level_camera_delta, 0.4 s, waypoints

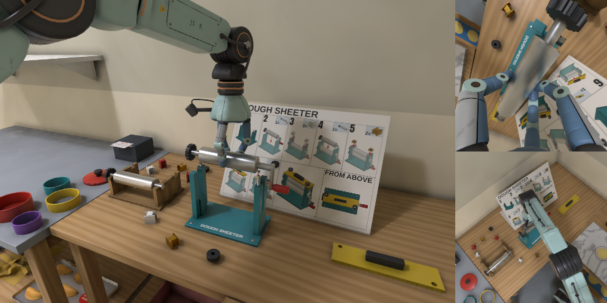R 2 261 589, -2 100 -8, 41 8 91, 24, tips 0 -41 147, 5 8 147, -6 8 147. Base. Camera 448, -1 39 92, 100 2 0

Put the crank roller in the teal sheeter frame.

R498562499498500497501t500527491i474480477m526480476
